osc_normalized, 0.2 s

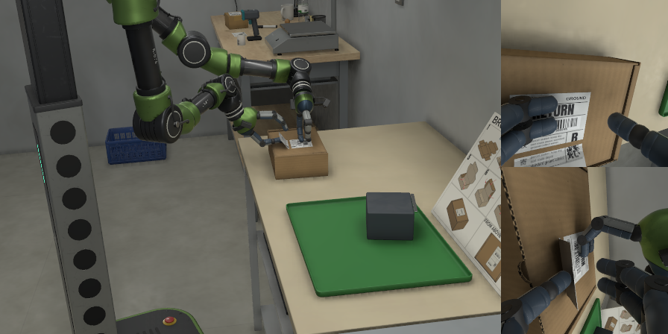R 535 -24 933, 86 -30 -41, 39 -14 91, 27, tips 0 -23 145, 12 21 146, -12 21 147. L 600 -76 910, -13 -37 -92, -30 -87 39, 47, tips 0 30 129, 12 -33 132, -12 -33 132. Base. Camera -259 -1731 1589, 35 86 -38, 92 -39 -5

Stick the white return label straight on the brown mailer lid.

[0.016, -0.001, 0.006, 0.000, 0.000, 0.000, 0.54, 0.000, 0.000, 0.000, 0.000, 0.000, 0.000, 0.000, 0.000, 0.000, 0.001, 0.000, 0.022, 0.005, 0.008, -0.006, 0.21, 0.000, 0.000, 0.000, 0.000, 0.000, 0.000, 0.000, 0.013, -0.004, 0.000, 0.000, 0.000]
